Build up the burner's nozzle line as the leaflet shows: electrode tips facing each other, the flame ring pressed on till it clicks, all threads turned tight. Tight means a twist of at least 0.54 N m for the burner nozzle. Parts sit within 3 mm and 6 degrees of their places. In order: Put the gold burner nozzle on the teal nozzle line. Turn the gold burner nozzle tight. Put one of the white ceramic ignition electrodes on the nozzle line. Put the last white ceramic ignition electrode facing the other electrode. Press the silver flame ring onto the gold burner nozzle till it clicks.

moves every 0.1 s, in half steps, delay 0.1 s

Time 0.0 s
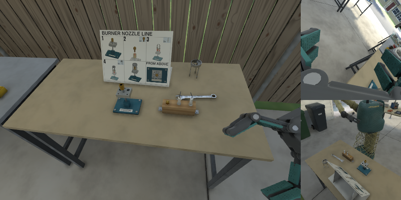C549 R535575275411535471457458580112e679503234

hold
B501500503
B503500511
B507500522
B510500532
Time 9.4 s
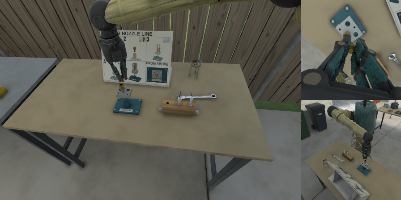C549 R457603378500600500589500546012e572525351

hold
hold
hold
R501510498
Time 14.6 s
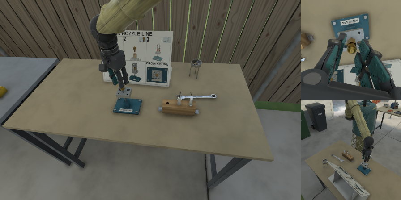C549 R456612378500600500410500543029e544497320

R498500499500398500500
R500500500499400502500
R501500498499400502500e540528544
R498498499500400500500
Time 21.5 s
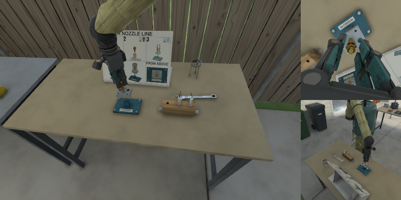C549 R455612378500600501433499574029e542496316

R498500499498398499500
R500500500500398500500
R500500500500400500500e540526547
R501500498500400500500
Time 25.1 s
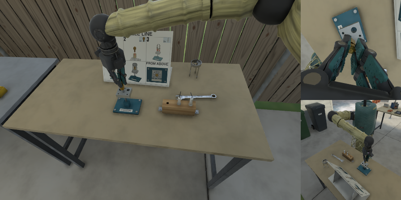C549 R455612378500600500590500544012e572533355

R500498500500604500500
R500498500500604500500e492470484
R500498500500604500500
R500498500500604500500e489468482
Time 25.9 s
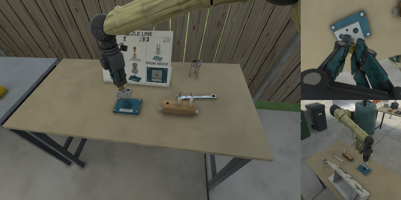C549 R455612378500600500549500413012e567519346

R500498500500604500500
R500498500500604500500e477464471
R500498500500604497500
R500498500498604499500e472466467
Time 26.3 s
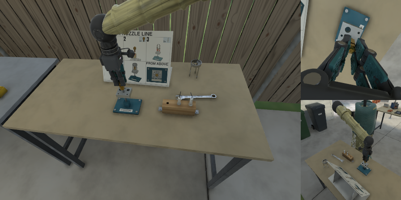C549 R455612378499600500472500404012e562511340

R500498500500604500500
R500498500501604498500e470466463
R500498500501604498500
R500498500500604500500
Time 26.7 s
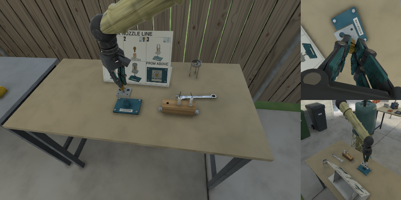C549 R455612378500600500411500454012e555504332

R500498500500604500500e462472457
R500498500500604497500
R500498500500604497500e457478454
R500498500501604498500
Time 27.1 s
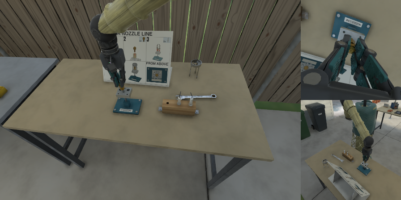C549 R455612378500600500409500541012e547498322

R500498500501604498500
R500498500501604498500e455486450
R500498500501576498500
R500498500501534498500
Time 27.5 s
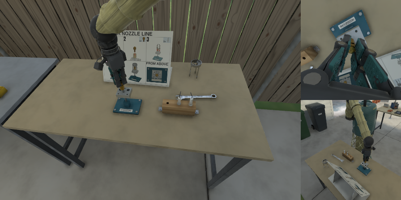C549 R455612378500600500455500589012e538495312

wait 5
R500496500
hold
hold
R500496500500500500516
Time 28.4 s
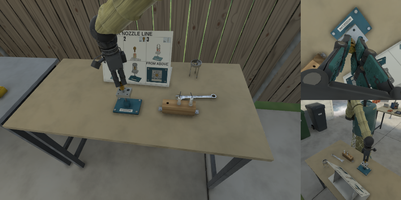C549 R455612378500600500462500593012e537495312

hold
hold
hold
R500502500500490500500
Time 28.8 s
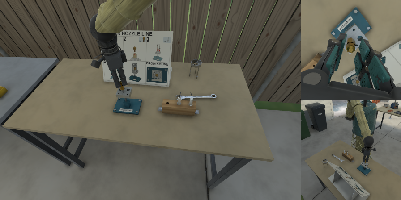C549 R455612378500600500462500593029e538495312

R500500500500452500500
R501500498500416500500
R501500498500402500500e543514549
R500500500500398500500
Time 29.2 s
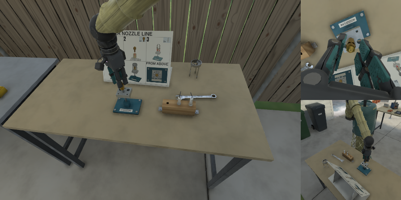C549 R455612378500600500420500560029e544497319

R500500500500398500500
R498502499500400500500e540526547
R498500499500400500500
R502500501500398500500
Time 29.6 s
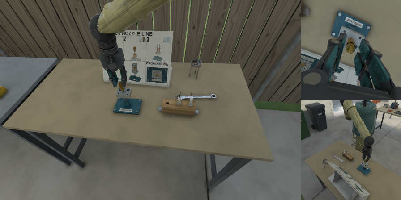C549 R455612378500600500401500486029e553502329

R500498500500398500500e536532542
R498498499500400500500
R500500500500400500500
R500500500500400500500e530534537
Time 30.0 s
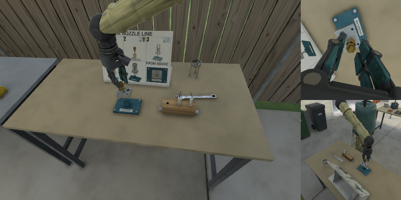C549 R455612378500600500440500420029e560508337

R500502497500400500500
R500500500500400500500
R500500500500398500500e523536529
R501500498500400500500
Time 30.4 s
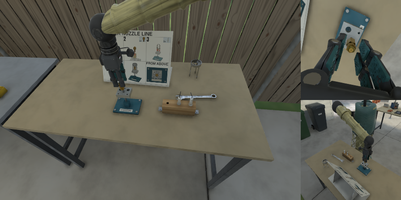C549 R455612378500600500513500401029e565516344

R500500500500400500500e520538527
R500500500500400500500
R498502499500398500500
R498500499500398500500e513534519
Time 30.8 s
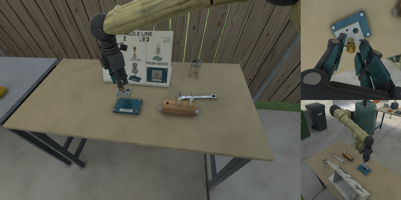C549 R455612378500600500585500447029e569524349

R500500500500400500500
R502500501500400500500e511532518
R501500498500398500500
R498500499500398500500e509530514
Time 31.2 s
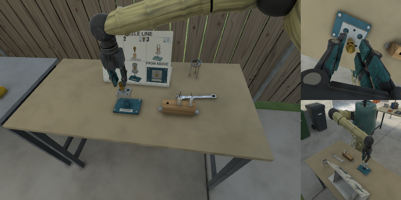C549 R456612378500600500599500513029e572531353

R500500500500400500500
R500500500502406501500e508528513
R500500497502428501500
R500500500500452500500
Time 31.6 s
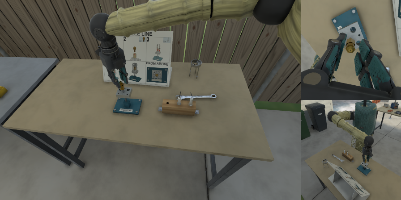C549 R456612378499600500569500572029e573536356

R500500500501476498500
hold
hold
R500498500500502500471
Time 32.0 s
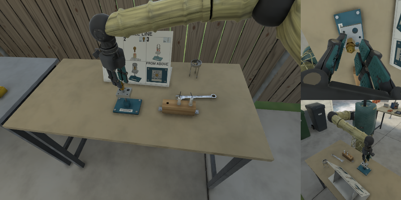C549 R456612378500600501561499579029e573537356

hold
hold
hold
R500500500499510502500
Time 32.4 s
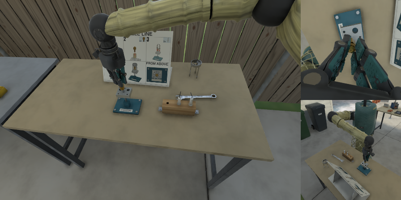C549 R455612378500600501561499579013e573537356

R500500500499548502500e500494497
R500500500500586500500
R500500500500602500500e493476490
R500500500500606500500
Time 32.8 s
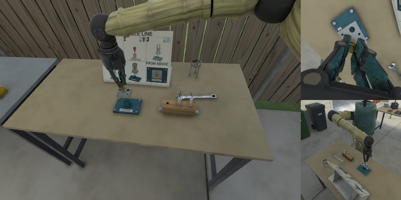C549 R455612378500600500594500535013e572533354

R500500500500604500500e491470486
R500500500500604500500
R500500500500604500500e487468483
R500500500500604500500
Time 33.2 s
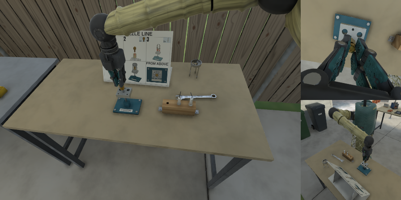C549 R455612378500600500585500448012e570526351

R500500500500604500500e485468479
R500500500498604499500
R500500500498604499500e482466477
R500500500500604500500
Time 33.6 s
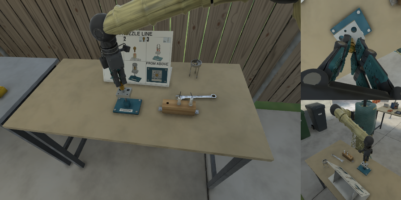C549 R455612378500600500531500405012e567519346

R500500500501606498500e478464472
R500500500500606497500
R500500500500604500500
R500500500500604500500e473464465
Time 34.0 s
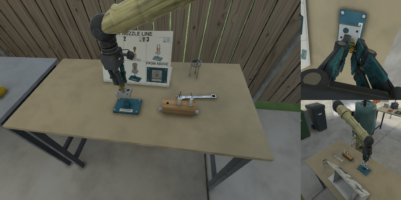C549 R455612378499600500453500412012e562510339

R500500500501604498500
R500500500501604498500e468468462
R500500500498604499500
R500500500498604499500
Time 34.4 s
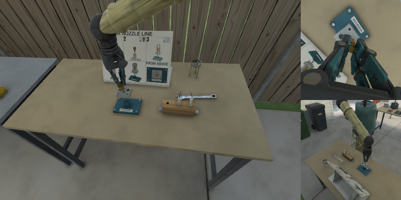C549 R455612378499600500404499473012e555504331

R500500500501604498500e460472456
R500500500501604498500
R500500500501604498500
R500500500500604497500e454480451
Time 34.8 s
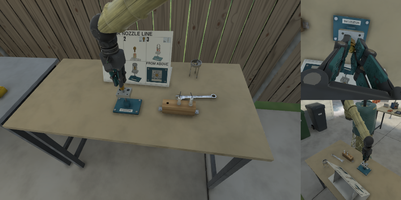C549 R455612378499600500414499551012e546498321

R500500500500604497500
R500500500501594498500
R500500500501554498500
R500500500501516498500
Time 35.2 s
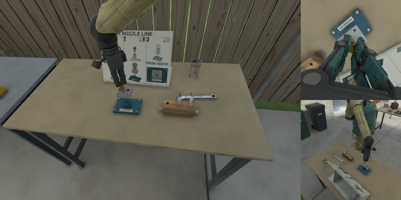C549 R455612378500600500461500592012e538495312

hold
hold
R500500500500500500516
hold
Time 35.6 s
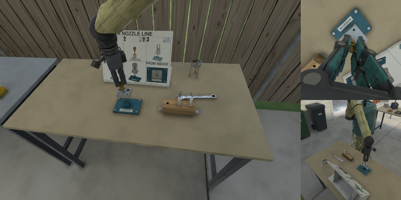C549 R455612378500600500462500593016e538495312

hold
hold
R500498500500490500500
R500498500500452500500e525506526
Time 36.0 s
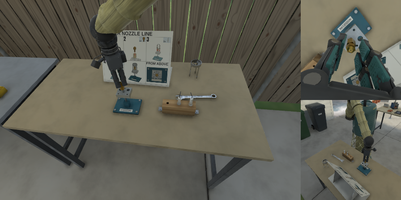C549 R455612378500600500459500591029e538495313

R500500500500416500500
R502502501500402500500e543518549
R500500500500398500500
R498498499500398500500
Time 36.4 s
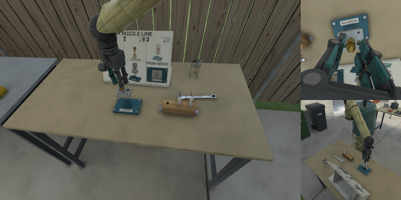C549 R455612378500600500410500543029e547498323

R498498499500400500500e541524545
R501500498500400500500
R502502501500400500500
R500502500500400500500e535534543
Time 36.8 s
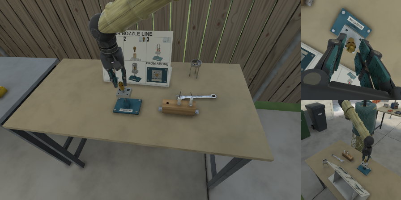C549 R456612378500600500406500467029e555504332

R498500499500400500500
R500500500500398500500
R500500500500398500500e530534534
R500500497500400500500
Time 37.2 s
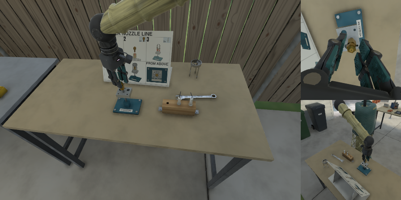C549 R455612378500600501457501410029e562511340

R501500498500400500500
R500498500500400500500e523536529
R498500499500400500500
R500502500500400500500e518538526
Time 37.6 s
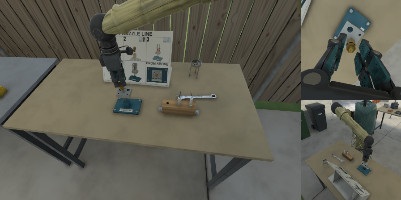C549 R456612378500600500532500405029e567519346

R500500500500398500500
R498500499500398500500
R498498499500400500500e512534521
R501502498500400500500
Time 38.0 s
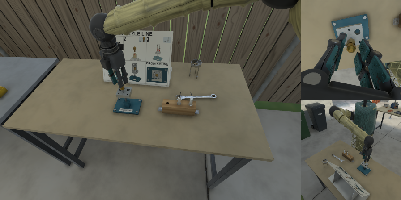C549 R455612378500600500593500464029e570526351

R500502500500400500500e510532517
R500500500501400498500
R500498500500398500500e509530514
R500500497500398500500
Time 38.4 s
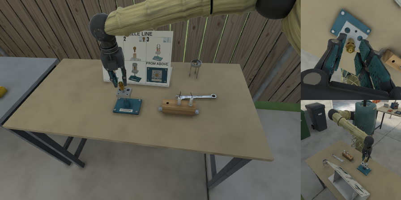C549 R455612378500600500595500532029e572533354

R500502500500406500500e506528512
R500500500500428500500
R500500500500452500500
R500500500500476500500
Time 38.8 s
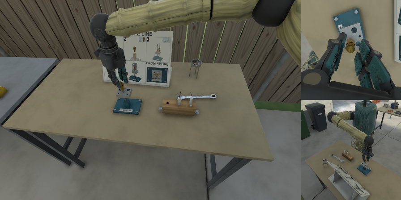C549 R456612378500600500562500579029e573537356

hold
hold
R500500500500502500471
hold
hold
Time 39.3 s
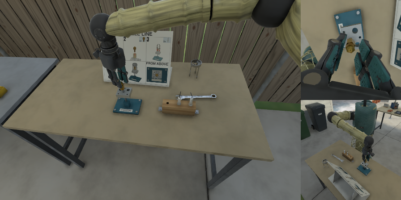C549 R455612378500600500561500579025e573537356

hold
hold
hold
R500498500501510498500
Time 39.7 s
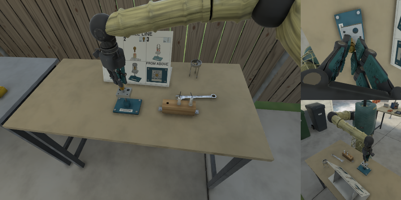C549 R455612378500600500562500578013e573537356

R500500500500546500500e498492496
R500500500500584500500e498484493
R500500500500598500500
R500500500500600500500e494472488
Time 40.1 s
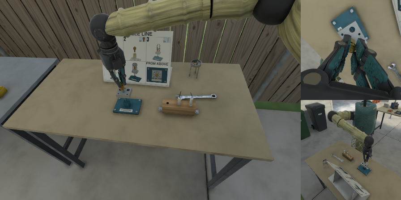C549 R455612378500600500593500537013e572534355

R500500500501600498500
R500500500501600498500e489470485
R500500500500600500500
R500500500500600500500e490470483
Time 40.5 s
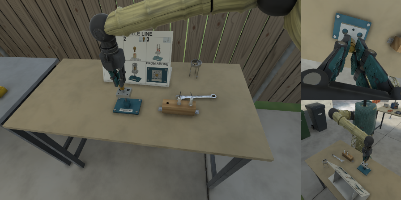C549 R455612378499600500592500461013e570527352

R500500500500600500500
R500500500500600500500e485466479
R500500500501600498500
R500500500498600499500e482468477
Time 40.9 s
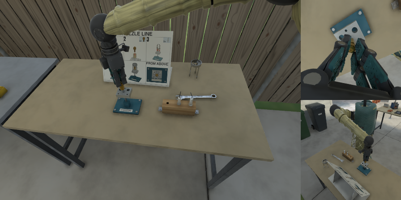C549 R455612378500600500539501408013e567520347

R500500500498600499500
R500500500500600500500e479468475
R500500500501600498500
R500500500500600497500e474466468
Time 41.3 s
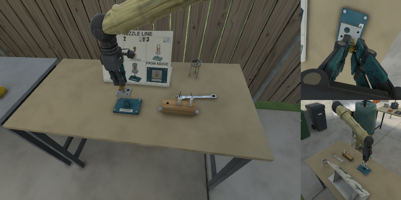C549 R455612378500600500464500407013e563513341

R500500500500600500500
R500500500500600500500e472468467
R500500500501600498500
R500500500501600498500e467470461
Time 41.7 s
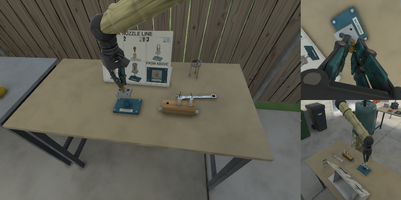C549 R455612378499600500405500468012e557505334

R500500500498600499500
R500500500498598499500
R500500500501590498500e464476461
R500500500501580498500
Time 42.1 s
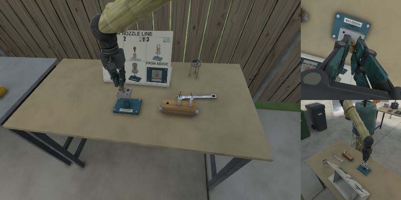C549 R455612378500600500405500531013e550500325

R500500500501572498500
R500500500500564500500
R500500500500558500500
R500500500500554500500e478492476
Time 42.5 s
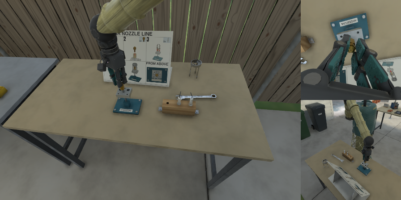C549 R455612378499600500430500572015e544497319

R500500500501548498500
R500500500501542498500
R500500500500536500500
R500500500500530500500
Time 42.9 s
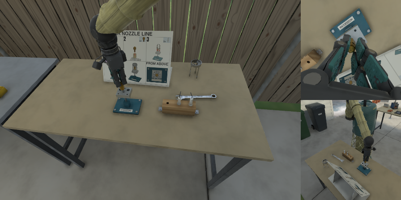C549 R455612378499600500454500589014e540495314

hold
R500500500501510498500
hold
hold
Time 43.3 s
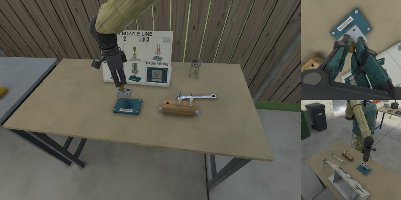C549 R455612378500600500459500591014e539495313

hold
hold
R500502500
hold
hold
R500502500500506500512
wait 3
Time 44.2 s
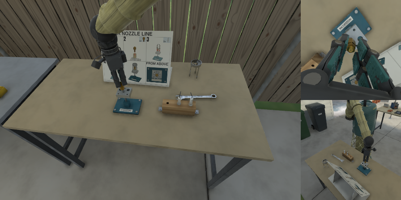C549 R455612378500600500461500592026e539495313

R500496500
R500482500500502500500e507496500
R503468500500500500505e514488498
R512460497
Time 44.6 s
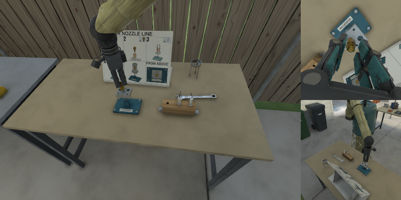C549 R455610378500600500462500592026e540494313

R525464493500494500500
R548484488500480500500
R572504486500464500500
R590516482498444499500e587472524
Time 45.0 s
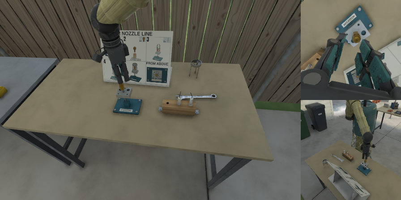C549 R463605376500600501452499588031e550487312

R600520479498428499500e604478534
R603520478500422500500e611482534
R604520477500422500500e612488533
R604520477498422499500e614496531
